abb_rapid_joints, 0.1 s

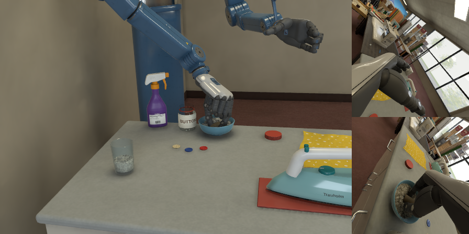R joints 56 33 -117 87 0 -47 85, 632 -173 917, 9 -22 -97, 91 41 -1, 9, tips 21 45 176, 22 86 178, 10 64 89, -15 60 80, -31 60 72. L joints 2 14 -21 97 0 -9 105, 771 64 1250, 54 -84 -6, -84 -55 6, 136, tips 21 15 175, 30 -148 177, 6 -149 178, -18 -150 173, -40 -147 146. Torso joints 815. Camera 1716 -979 1468, -81 47 -36, 52 85 -5
T_ROB_R: MoveAbsJ [55.8,32.7,-117.1,87.2,0.1,-47.0,85.5], vmax, fine, tool0;
T_ROB_R: g_MoveTo 8.5;
T_ROB_R: Set_thumb [21.0,45.2,176.1];
T_ROB_R: Set_index [21.9,86.0,178.3];
T_ROB_R: Set_middle [9.7,64.1,88.7];
T_ROB_R: Set_ring [-14.5,60.2,79.9];
T_ROB_R: Set_little [-31.3,59.8,72.4];
T_ROB_L: MoveAbsJ [2.4,14.2,-21.1,96.9,-0.2,-8.8,105.0], vmax, fine, tool0;
T_ROB_L: g_MoveTo 136.3;
T_ROB_L: Set_thumb [21.3,15.4,175.3];
T_ROB_L: Set_index [29.9,-148.4,177.0];
T_ROB_L: Set_middle [5.6,-149.0,177.9];
T_ROB_L: Set_ring [-17.8,-149.9,172.6];
T_ROB_L: Set_little [-39.9,-147.0,145.9];
Set_torso [815.4];

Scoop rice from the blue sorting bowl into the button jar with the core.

T_ROB_R: MoveAbsJ [55.2,36.5,-114.5,85.8,0.1,-33.6,89.0], vmax, fine, tool0;
T_ROB_R: g_MoveTo 0.0;
T_ROB_R: Set_thumb [24.1,69.6,168.1];
T_ROB_R: Set_index [25.9,61.0,169.3];
T_ROB_R: Set_middle [9.6,64.1,88.6];
T_ROB_R: Set_ring [-14.8,60.5,79.7];
T_ROB_R: Set_little [-30.6,59.8,72.3];
